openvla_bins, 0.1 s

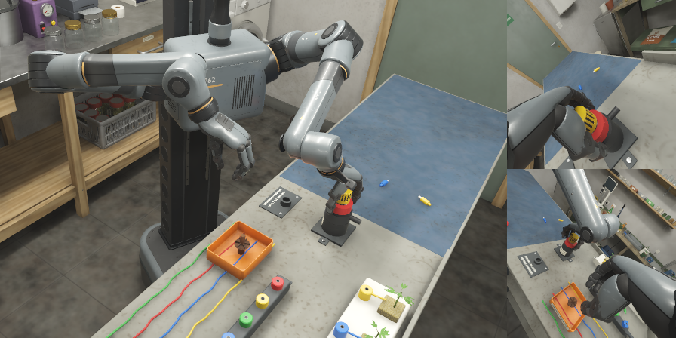R -52 -8 1084, -10 79 61, 96 23 -14, 26, tips 17 26 124, 25 68 125, 6 68 124, -15 69 121. L 220 84 1231, -10 79 60, -74 35 -58, 64, tips 17 -6 124, 27 -87 125, 6 -87 125, -16 -87 121. Base. Camera 887, 10 -79 -60

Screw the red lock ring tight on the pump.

128 128 128 128 128 128 69 128 128 128 128 128 128 128 128 128 128 128 128 128 128 128 128 128 128 171 128 128 128 128 128 128 128 128 128 128 128 128 128 128 128
